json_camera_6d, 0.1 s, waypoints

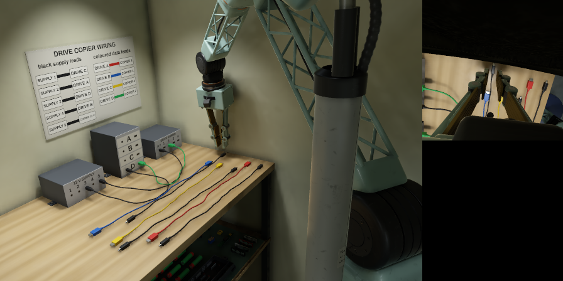R 41 4 1458, 13 87 47, 84 16 -53, 22. Base. Camera 613, -5 -93 -37
{"arm": {"position": [0.041, 0.004, 1.458], "rotation": [0.534, -0.458, 0.710, 0.836, 0.158, -0.526], "gripper": 0.022}, "base": [0.000, 0.000, 0.000]}

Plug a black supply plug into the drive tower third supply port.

{"arm": {"position": [0.042, 0.006, 1.459], "rotation": [0.530, -0.460, 0.713, 0.839, 0.162, -0.520], "gripper": 0.022}, "base": [0.000, 0.000, 0.000]}
